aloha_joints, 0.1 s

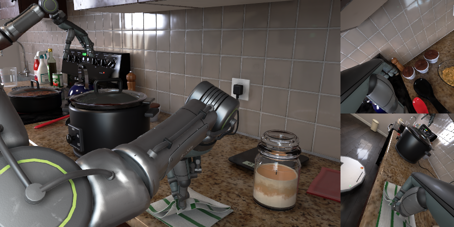R joints -1 46 107 75 -82 -58, 446 -434 55, 1 -8 -100, 33 94 -7, 0, tips 18 44 149, 20 62 150, 7 53 76, -11 49 68, -26 49 61. L joints 34 52 98 48 -91 16, 688 495 307, 0 0 -100, -100 0 0, 114, tips 18 13 147, 25 -124 148, 5 -124 149, -15 -125 145, -33 -123 122. Torso joints 928. Camera 37 -846 403, 66 71 -26, 73 -68 0
[0.589, 0.900, 1.713, 0.836, -1.589, 0.271, 1.00, 0.018, 0.013, 0.147, 0.025, -0.124, 0.148, 0.005, -0.124, 0.149, -0.015, -0.125, 0.145, -0.033, -0.123, 0.122, -0.011, 0.810, 1.872, 1.302, -1.426, -1.016, 0.00, 0.018, 0.044, 0.149, 0.020, 0.062, 0.150, 0.007, 0.053, 0.076, -0.011, 0.049, 0.068, -0.026, 0.049, 0.061, 0.928]

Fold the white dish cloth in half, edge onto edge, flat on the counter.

[0.590, 0.899, 1.713, 0.835, -1.589, 0.271, 1.00, 0.018, 0.013, 0.147, 0.025, -0.124, 0.148, 0.005, -0.124, 0.149, -0.015, -0.125, 0.145, -0.033, -0.123, 0.122, -0.001, 0.820, 1.949, 1.285, -1.451, -0.933, 0.00, 0.019, 0.059, 0.144, 0.022, 0.048, 0.145, 0.007, 0.053, 0.075, -0.013, 0.051, 0.067, -0.025, 0.049, 0.061, 0.928]
